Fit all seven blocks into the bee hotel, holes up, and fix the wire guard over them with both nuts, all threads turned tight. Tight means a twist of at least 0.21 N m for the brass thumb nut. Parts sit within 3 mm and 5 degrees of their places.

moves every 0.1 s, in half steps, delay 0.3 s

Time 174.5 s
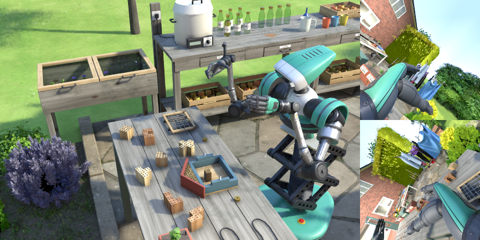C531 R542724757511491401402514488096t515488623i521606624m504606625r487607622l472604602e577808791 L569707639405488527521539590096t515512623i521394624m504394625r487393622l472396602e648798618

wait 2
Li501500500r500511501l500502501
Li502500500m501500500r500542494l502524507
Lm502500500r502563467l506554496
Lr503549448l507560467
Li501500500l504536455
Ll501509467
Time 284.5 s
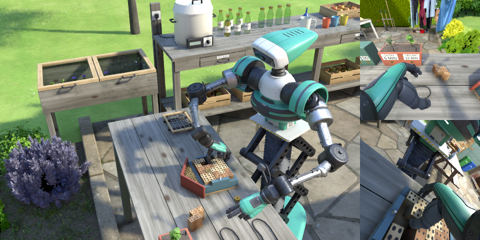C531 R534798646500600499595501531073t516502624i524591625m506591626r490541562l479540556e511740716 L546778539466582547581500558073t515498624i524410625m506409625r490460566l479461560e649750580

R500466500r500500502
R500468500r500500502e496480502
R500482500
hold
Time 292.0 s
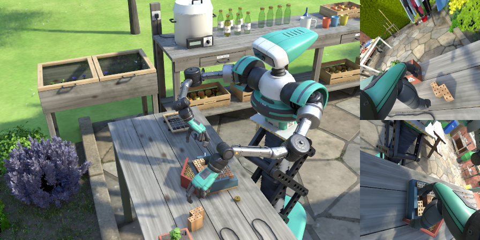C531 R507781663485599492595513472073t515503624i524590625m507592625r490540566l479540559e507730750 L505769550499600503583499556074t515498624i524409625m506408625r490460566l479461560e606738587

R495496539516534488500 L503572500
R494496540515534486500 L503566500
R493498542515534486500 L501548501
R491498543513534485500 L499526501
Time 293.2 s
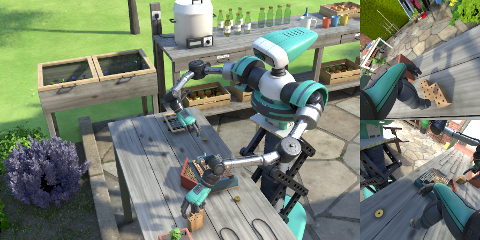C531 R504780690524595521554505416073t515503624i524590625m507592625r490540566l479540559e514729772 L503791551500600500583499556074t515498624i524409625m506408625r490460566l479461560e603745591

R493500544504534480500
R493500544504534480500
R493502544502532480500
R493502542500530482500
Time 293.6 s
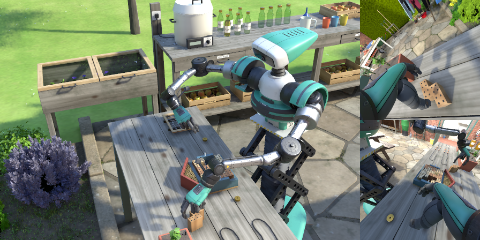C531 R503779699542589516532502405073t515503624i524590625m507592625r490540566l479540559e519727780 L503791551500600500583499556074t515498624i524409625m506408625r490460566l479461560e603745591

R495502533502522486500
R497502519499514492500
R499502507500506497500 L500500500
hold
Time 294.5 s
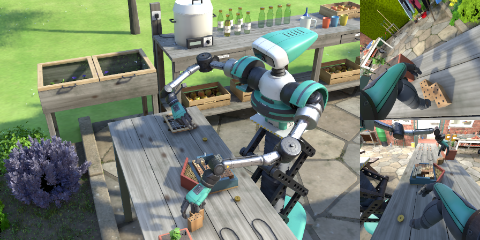C531 R502780708557582505509499400073t515503624i524590625m507592625r490540566l479540559e525725788 L503791551500600500583499556074t515498624i524409625m506408625r490460566l479461560e603745591

L507514495499502501500
L507522495
L505528497
L501530499
L500526500e497502503
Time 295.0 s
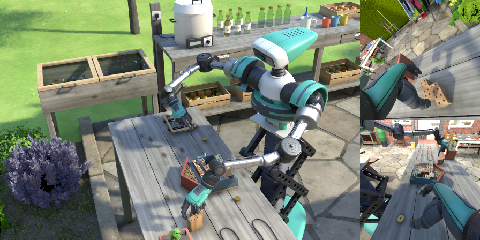C531 R502780708557582505509499400073t515503624i524590625m507592625r490540566l479540559e525725788 L503793550500600500583500555074t515498624i524409625m506408625r490460566l479461560e605747591

L500520500e499500501
hold
R501500501
hold
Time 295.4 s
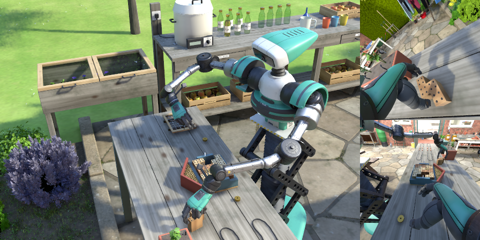C531 R502780708557582505509499400073t515503624i524590625m507592625r490540566l479540559e525725788 L504799550500600500583500555074t515498624i524409625m506408625r490460566l479461560e604748591

hold
Lt500497500i500503500m500503500
Lt500494500i500505500m500505500
Li500505500m500505500
Lt500495500i500505500m500505500
Lt500495500i500505500m500505500
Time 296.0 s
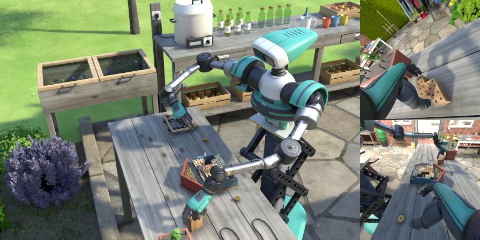C531 R502780708557582505509499400073t515503624i524590625m507592625r490540566l479540559e526725788 L504800550500600500583500555071t515496624i524410625m506410625r490460566l479461560e604748591

Lt500495500i500505500m500505500
Lt500495500i500505500m500505500
Lt499500500i500501500m500501500
Lt500494500i500502500m500502499r500500499l500500499
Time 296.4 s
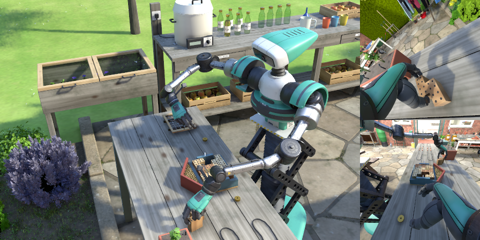C531 R502780708557582505509500400073t515503624i524590625m507592625r490540566l479540559e526725788 L504800550500600500583500555058t515490624i524417625m506417626r490460566l479461560e604748591

R500500500 Lt500488499i499504500m500505499r500500497l501500497
Lt501484499i499507500m500507499
Lt501486499r500500497l501499497
Lt501485498i500508499m500508498r500500497
Lr500500497l500500498
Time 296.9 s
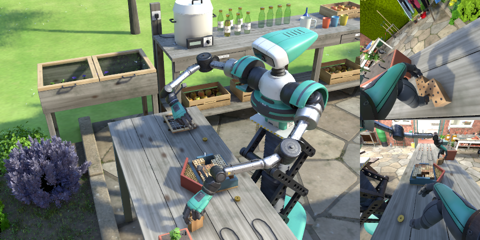C531 R502780708557582505509499400073t515503624i524590625m507592625r490540566l479540559e526725788 L504800550500600500583500555055t515488624i524418626m506418625r490460564l479461557e604748591

Lr500500497l500500498
Lm499508499r500500497l500500498
L500488500
L500472500r500499498l500499498
L500442500
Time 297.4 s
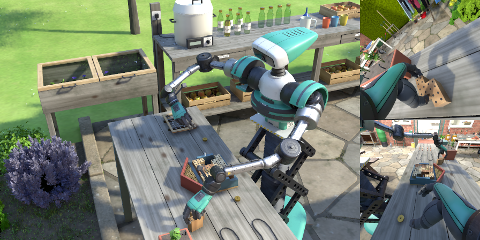C531 R502780708557582505509500400073t515503624i524590625m507592625r490540566l479540559e526725788 L504800550500600500583500555054t515488624i524419625m507419625r490460560l479460554e604748591

L500416500
L500402500m500507499r499499499l500499499
L500404503
L502414513
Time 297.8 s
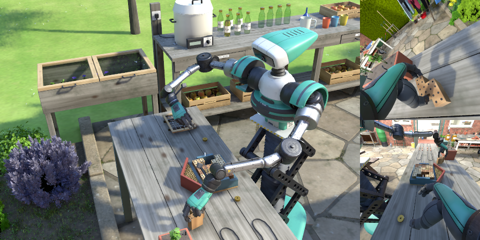C531 R502780708557582505509500400073t515503624i524590625m507592625r490540566l479540559e526725788 L504792550500600500583500555054t515488624i524419625m506419625r491459557l479459552e605745589

L505428528501502499500r500499499
L511458560501506499500e522496484
L517486592500508500500e533512484
L523504611501508499500
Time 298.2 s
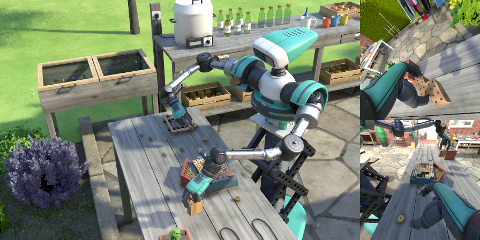C531 R502780708557582505509500400073t515503624i524590625m507592625r490540566l479540559e526725788 L504773552500600499583501555054t515488624i524419625m506419625r490458557l478458551e605739587

L521504615501510499500
L522506618501510499500
L522506618503510500500
L522506618503510500500
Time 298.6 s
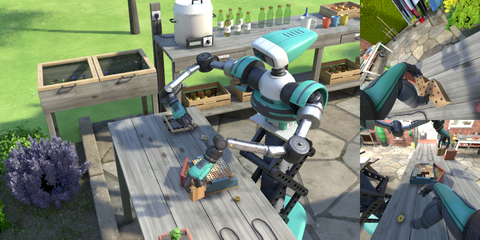C531 R502780708557582505509499400073t515503624i524590625m507592625r490540566l479540559e526725788 L508770570500600499586500551054t515488624i524419625m506419625r490458556l478458551e612743585

L523506616501510499500
L522506618501510499500e493512507
L522506618501510499500
L523504616501510499500
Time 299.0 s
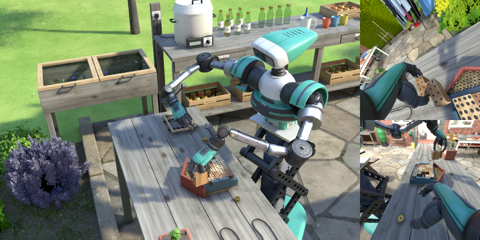C531 R502780708557582505509500400073t515503624i524590625m507592625r490540566l479540559e525725788 L512771594500600499589501545054t515488624i524419625m506419625r490458556l478458551e614747586

L523504616501510499500
L521504615501510499500
L521508609501510499500
L517520584
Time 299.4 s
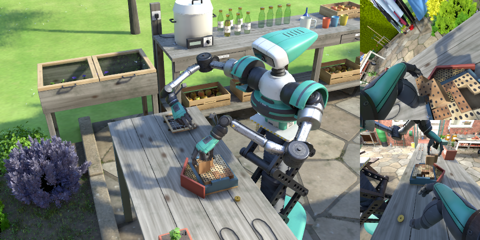C531 R502780708557582505509500400073t515503624i524590625m507592625r490540566l479540559e526725788 L517772618500600499592501539054t515488624i524419625m506419625r490458556l478458551e610750589

L511532555501504499500
L506532527
L503524508
L501514501
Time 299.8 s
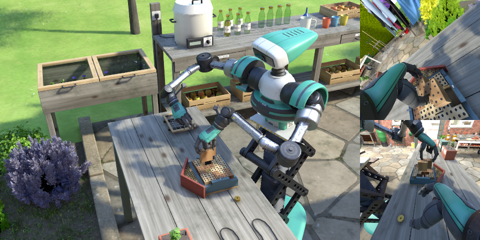C531 R502780708557582505509499400073t515503624i524590625m507592625r490540566l479540559e526725788 L520776638500600499594500534054t515488624i524419625m506419625r490458556l478458551e605754594

hold
hold
hold
L498500496503502503500
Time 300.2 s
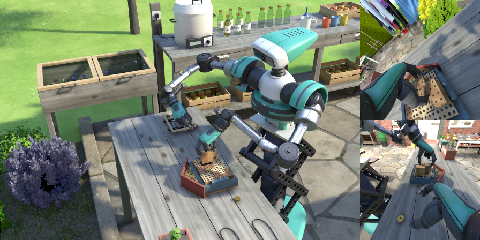C531 R502780708557582505509500400073t515503624i524590625m507592625r490540566l479540559e526725788 L521780640501600500594499533054t515488624i524419625m506419625r490458556l478458551e606756594

L498502493e511496491
L498502496
L499502499500500503500t502484499i499508500r500499500
L500508500
L500514500500500500500
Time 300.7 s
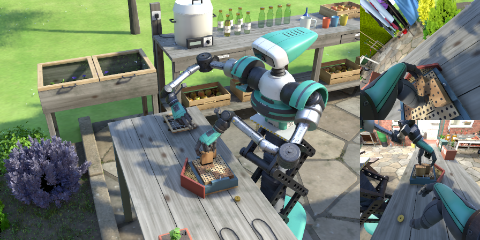C531 R502780708557582505509499400073t515503624i524590625m507592625r490540566l479540559e526725788 L521781639500600501595500532054t515488624i524419625m506419625r490458556l478458551e607755593

L500514500
L500512500
L501508499
hold
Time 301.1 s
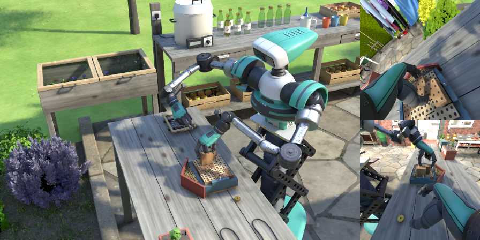C531 R502780708557582505509499400073t515503624i524590625m507592625r490540566l479540559e526725788 L520783639499600501595501532054t516488625i524419626m506419625r490457556l478458551e608756594

hold
hold
L500502500501502499500
L503508500503504500500
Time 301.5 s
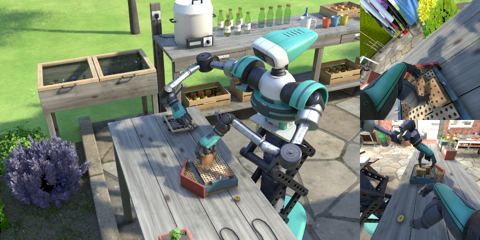C531 R502780708557582505509499400073t515503624i524590625m507592625r490540566l479540559e526725788 L520784639499600501595501532054t516488625i524419626m506419625r490457556l478458551e608757594

L503512500t500485498i499508499
L503512500
L500514500
L500516500
L500524500
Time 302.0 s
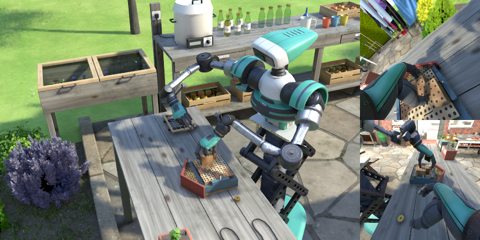C531 R502780708557582505509499400073t515503624i524590625m507592625r490540566l479540559e526725788 L521786639499600502595500530054t516488625i523419626m506419625r490457556l478458551e610758593

L500528500500498500500
L501522501
hold
L500502500
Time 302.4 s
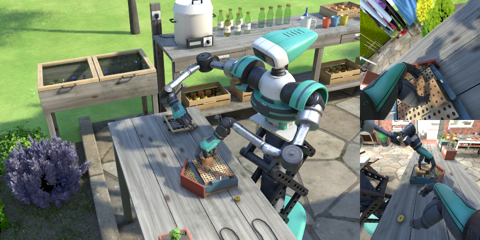C531 R502780708557582505509499400073t515503624i524590625m507592625r490540566l479540559e526725788 L520791639499600502595500530054t516488625i523419626m506419625r490457556l478458551e611760594

L500500500
hold
hold
hold
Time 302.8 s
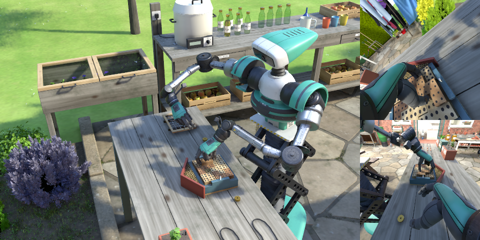C531 R502780708557582505509499400073t515503624i524590625m507592625r490540566l479540559e526725788 L520793639499600502595500531054t516488625i523419626m506419625r490457556l478458551e611760594

Lt500488498i500506499m500505499
Lt500496500i500502500m500502500
Lt500501500i500499500m500499500
Lt500501500i500499500m500499500
Lt500501500i500498500m500498500
Lt500503500i500496500m500496500r500501501l500501501
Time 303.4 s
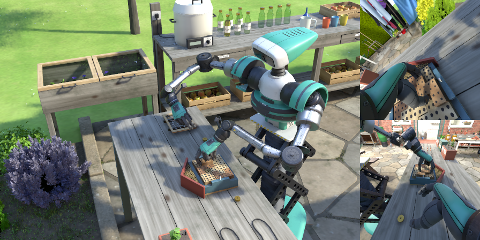C531 R502780708557582505509499400073t515503624i524590625m507592625r490540566l479540559e526725788 L520793639499600502595500531056t515489624i524418626m506418625r490457556l478458551e611760594

Lt500508500i500492500m500492500r500500503
Lr500501504l501502505
Ll501501504
Lr500503504
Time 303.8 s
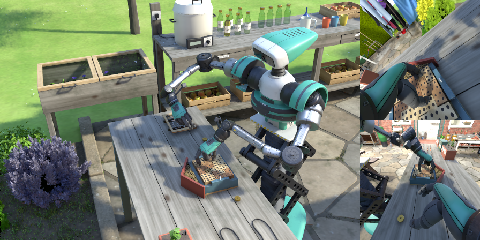C531 R502780708557582505509499400073t515503624i524590625m507592625r490540566l479540559e526725788 L521793639499600502595500531062t515491625i524415626m506415625r490458557l478459552e611760594

Lr500502504l500500502
L500496500
L500492500r500500502l500500502
L500486500r500500502l500500502
